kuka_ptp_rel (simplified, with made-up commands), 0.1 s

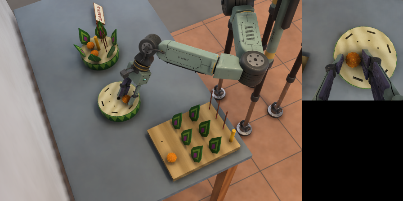R joints -70 92 84 117 114 78 -62, 783 118 814, 53 12 -84, 22 -97 0, 44. Torso joints 554. Base. Camera 933 844 1913, -17 -51 -84, -90 42 -7

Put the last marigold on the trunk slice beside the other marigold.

; hold
